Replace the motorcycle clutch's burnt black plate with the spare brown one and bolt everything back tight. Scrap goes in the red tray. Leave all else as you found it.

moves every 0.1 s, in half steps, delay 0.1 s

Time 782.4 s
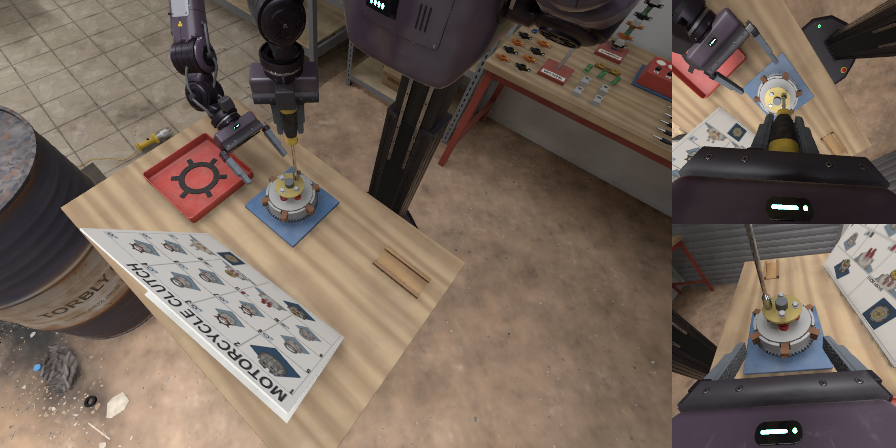C562 R464653370564554445435500424109e429555459 L483613363500600500599500488029e532505320

L506496500499612502500
L506498500497612501500
L504498499497612501500e504472535
L503498497500610500500
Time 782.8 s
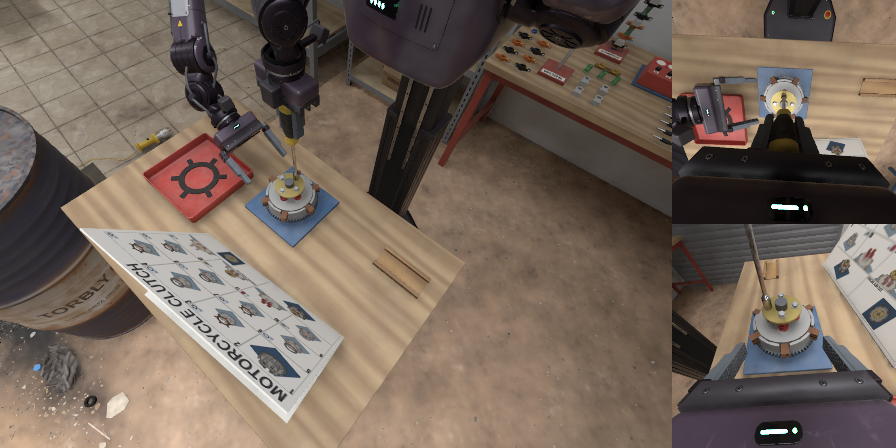C562 R464653370564554445435500424109e429555459 L483613363499600500556501417029e534498326

L503498497500610500500
L503498497499612502500e505474537
L503498499499612502500
L503496499497612501500e500490519
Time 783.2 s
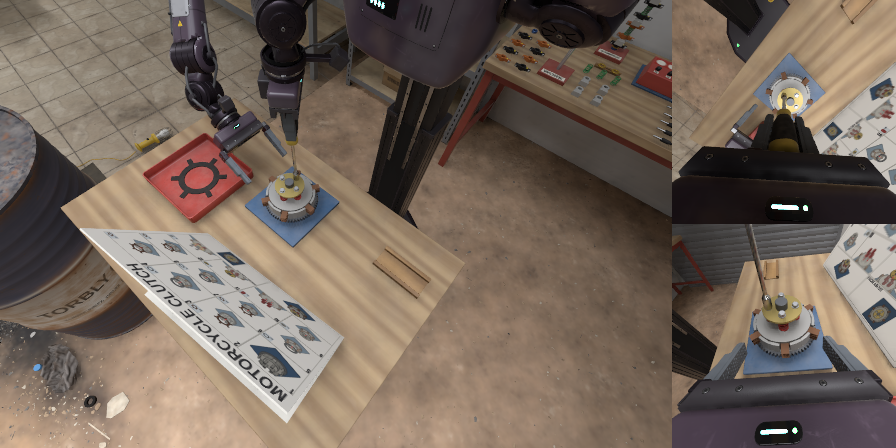C562 R464653370564554445435500424109e428554459 L483613362500600501475501403029e536492333

L503496499497612501500e496504499
L501498498500612500500e497504495
L501496498500602500500e498502499
L503490499500556500500
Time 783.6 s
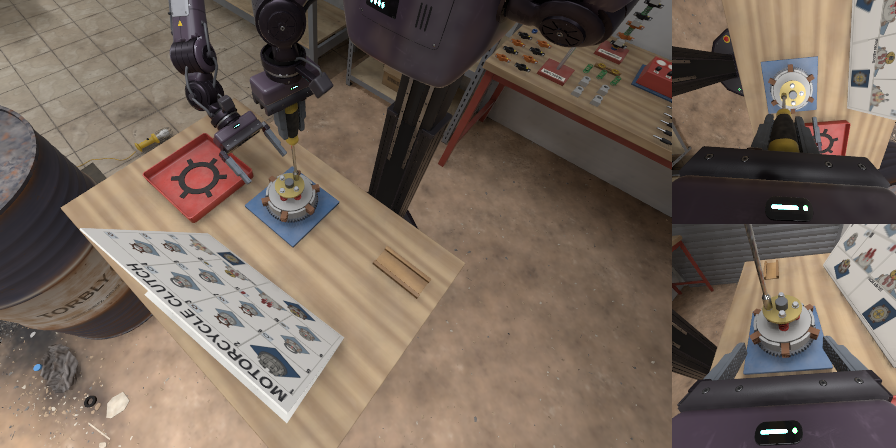C562 R464653370564554445435500424109e428555459 L483613362500600500416500446029e535492333

L504482499500502500500
L504486501500448500500
L506494502501408503500
L506500502502392501500
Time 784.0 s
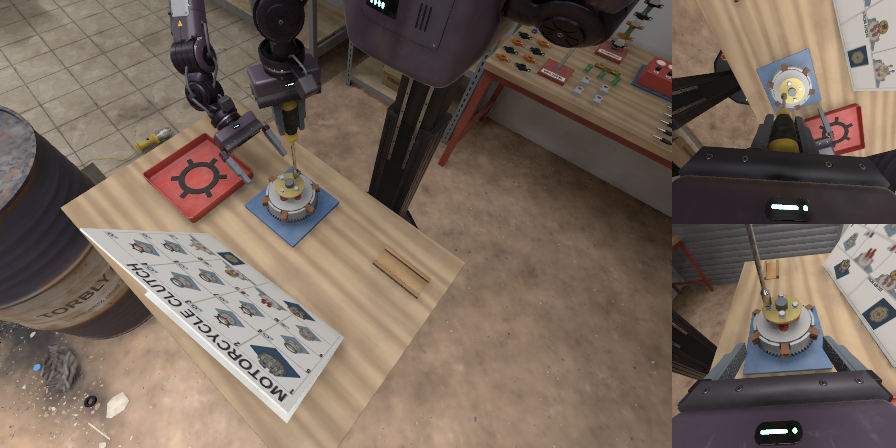C562 R464653370564554445435500424109e428555459 L483611362500600500417500444029e536494329

L504500501500390500500e490526472
L503500503500392500500
L504498506500392500500
L505498504500390500500e490528478
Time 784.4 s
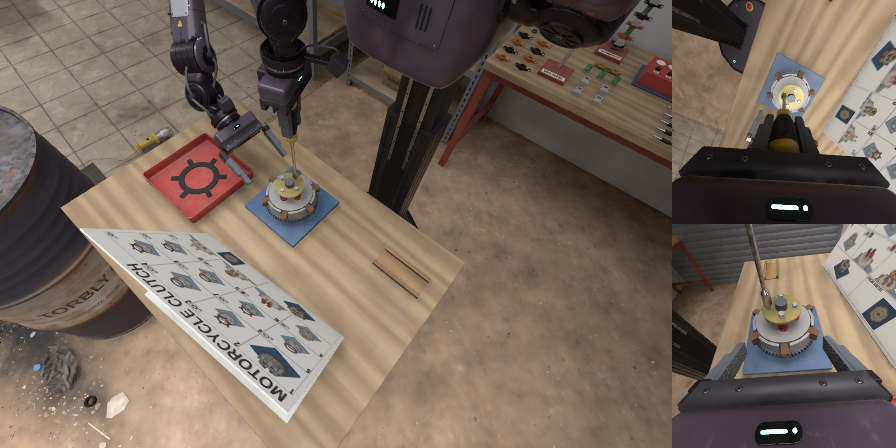C562 R464653370564554445435500424109e428555459 L483611362499600501486500401029e535500322

L503498503500390500500
L501498503500392500500
L502500501500390500500e489530482
L502500501500390500500
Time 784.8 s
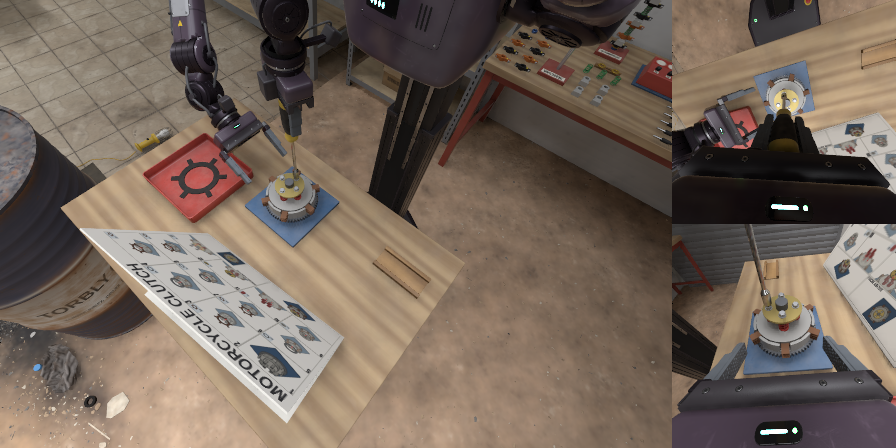C562 R464653370564554445435500424109e428555459 L483611363499600500556500417029e533505318

L501498503500390500500
L501498503500390500500e492528487
L502498501500390500500e494516494
L500498500500392500500
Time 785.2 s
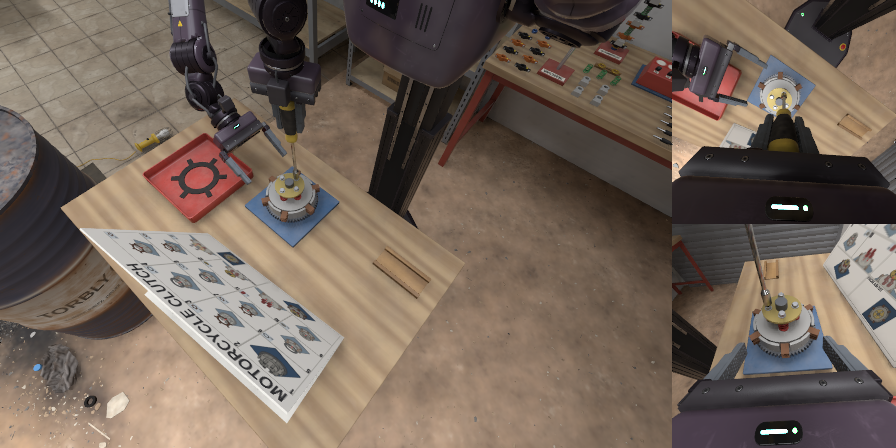C562 R464653370564554445435500424109e428555459 L483611363500600500599500486029e532511315

L500500500500392500500e493526489
L503500499500390500500
L503498499500390500500e497510497
L503498499500390500500e497502501
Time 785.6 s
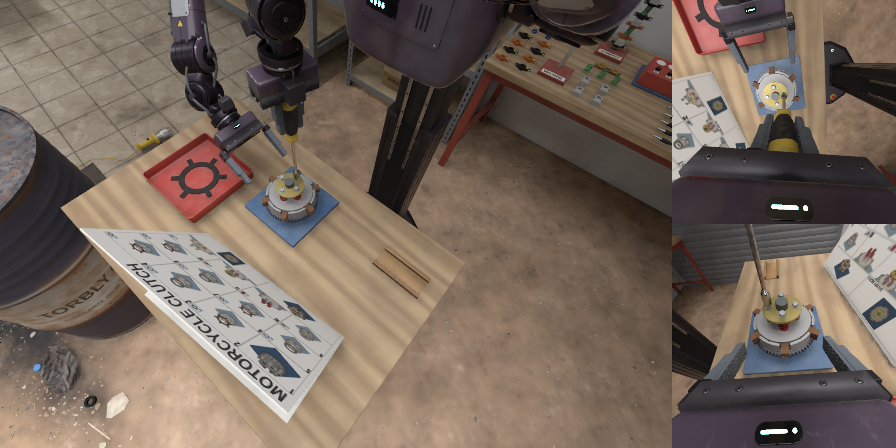C562 R464653370564554445435500424109e429555459 L482611363500600500570500572029e530516312

L503498499500398500500
L502502501502436501500
L503504499
L504506499
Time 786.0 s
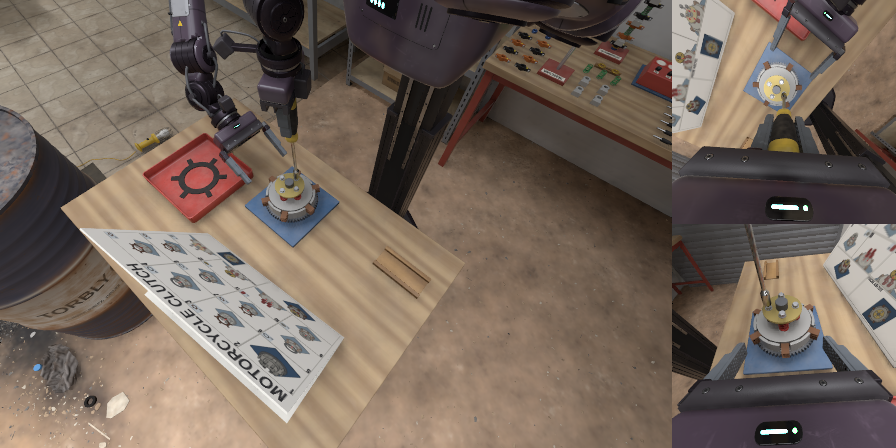C562 R464653370564554445435500424109e429555459 L482611362500600500518500598029e530519311

L504506501
L506504502498500499500
hold
hold
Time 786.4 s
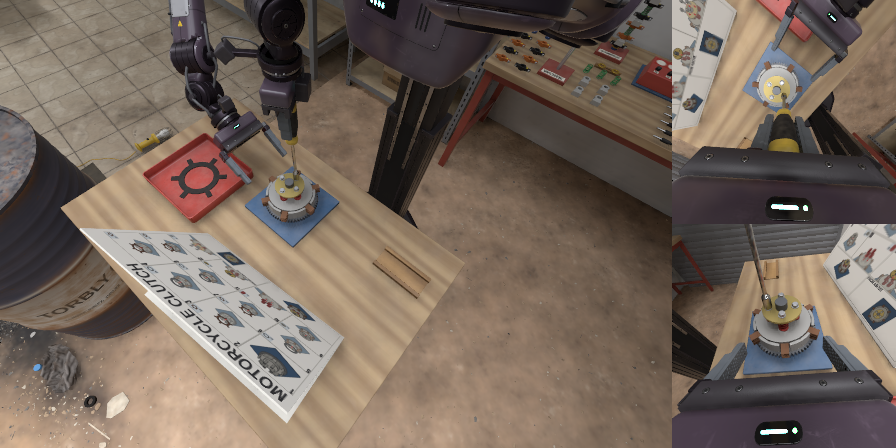C562 R464653370564554445435500424109e429555459 L482613362500600500517500599029e530519311

hold
L504500499501544498500e502482507
L506500502500588500500
L506498502498604499500
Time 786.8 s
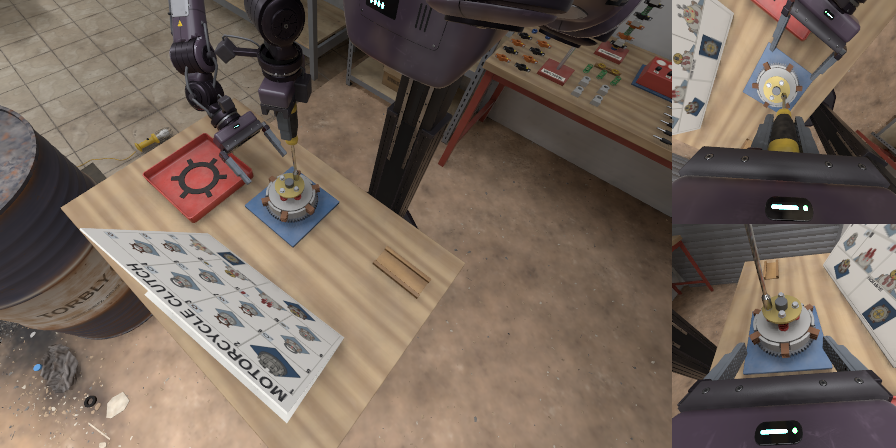C562 R464653370564554445435500424109e428554459 L482613362500600501539500592029e530516312

L506498502498606499500
L506498502498606499500e502468520
L506498502498606499500
L506498500500606500500
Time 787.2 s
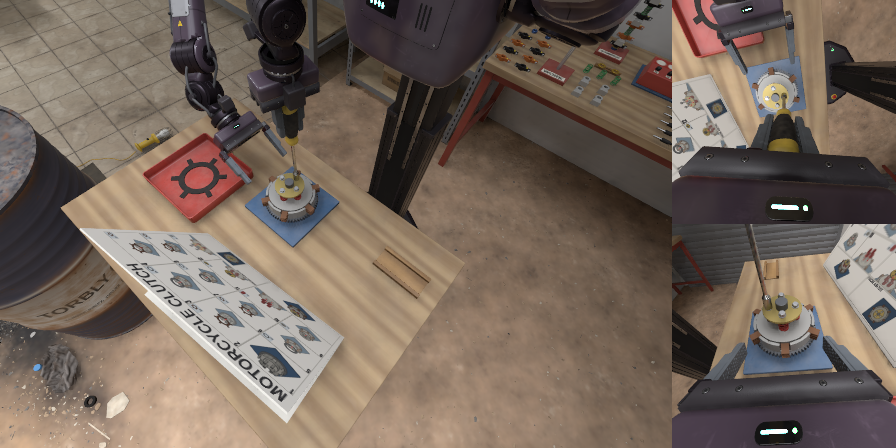C562 R464653370564554445435500424109e428554459 L482613363499600500593500536029e531510316

L506498500500606500500e505470523
L506498500498606499500
L506498500498604499500
L505498497500606500500e504472527
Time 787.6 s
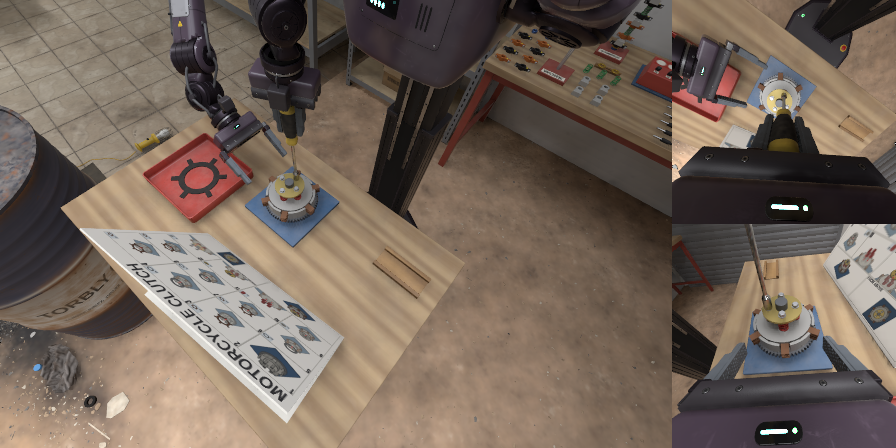C562 R464653370564554445435500424109e429555459 L483613363500600500591501457029e533504320

L505498497500606500500
L504498499497606501500
L504498499497606501500
L503498497499606502500e506472533
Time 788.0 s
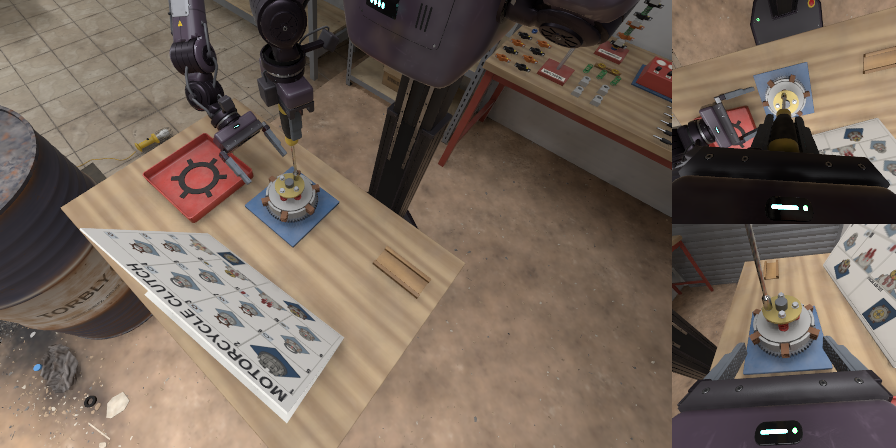C562 R464653370564554445435500424109e428555459 L483613363500600500532500405029e534498326

L503498497499606502500
L503498499497608501500
L503498499497608501500
L503498499499608502500e501492515
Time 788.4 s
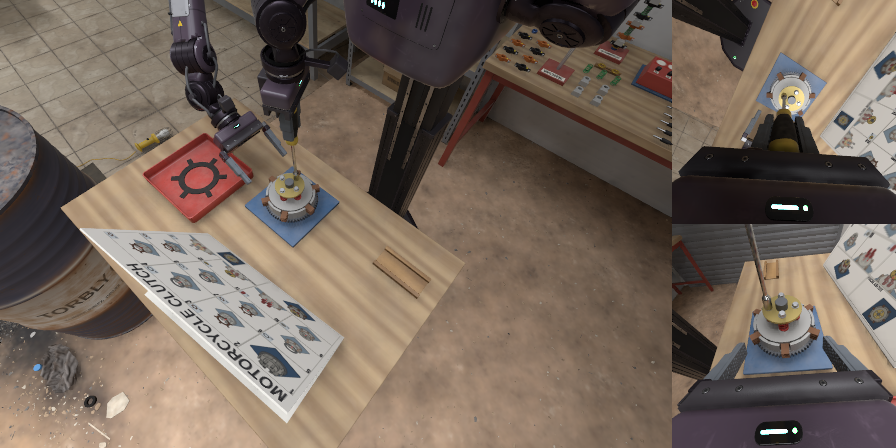C562 R464653370564554445435500424109e428555459 L483613362500600500464500407029e535494331

L503498499499602502500e497504495
L503498499499566502500
hold
L502498501500508500500
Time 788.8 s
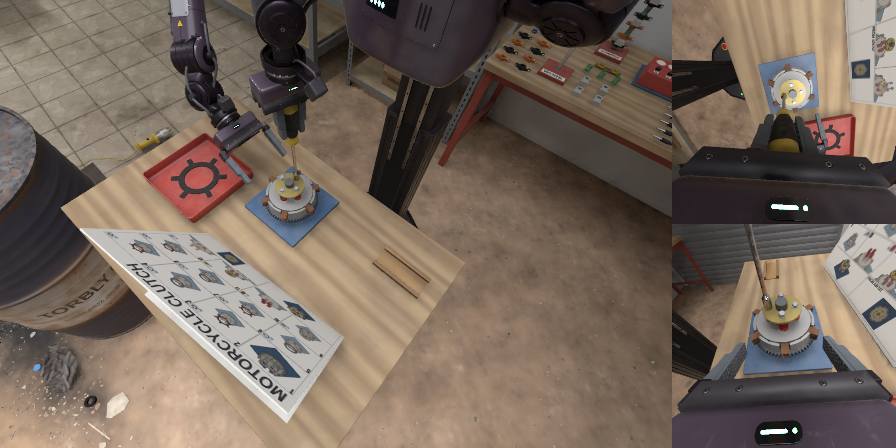C562 R464653370564554445435500424109e428554459 L483613362499600500414500448029e535493332

hold
hold
L504498501500494500500
L504496501502484501500
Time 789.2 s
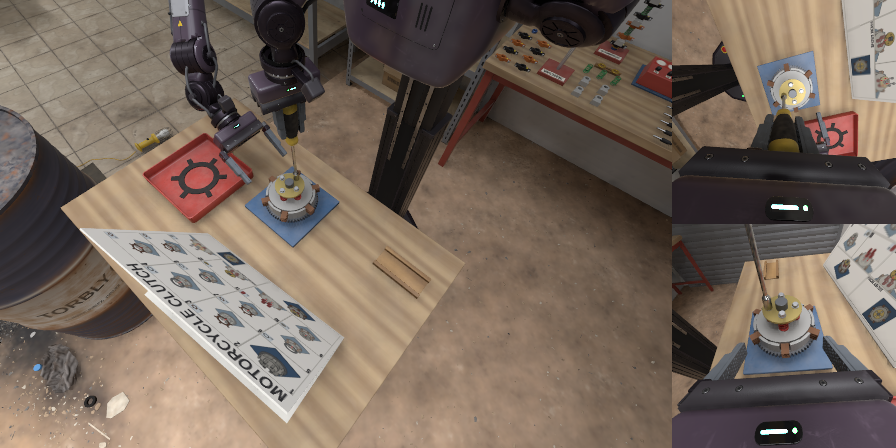C562 R464653370564554445435500424109e428554459 L483613362500600500414500450029e535493333

L504486499502484501500
L504478501502484501500
L504476501500450500500
L506478502500410500500
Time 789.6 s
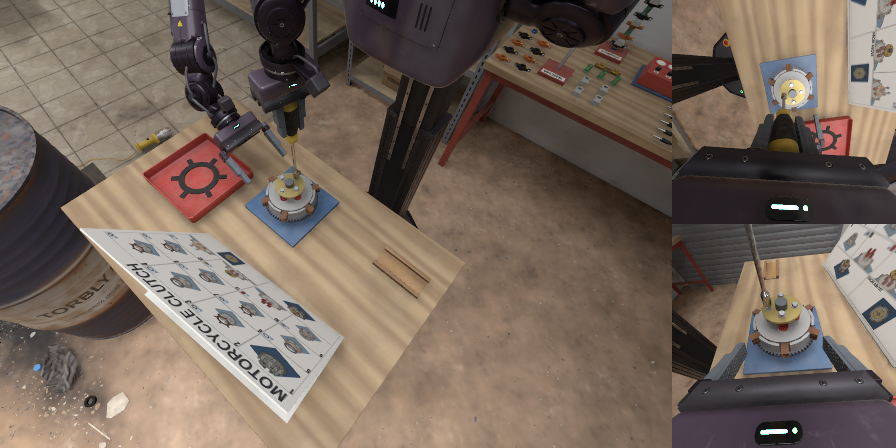C562 R464653370564554445435500424109e428554459 L483611362500600501420500441029e536493331

L504486499500390500500
L503496497500388500500
L502500492500388500500
L506498489500388500500e496526472
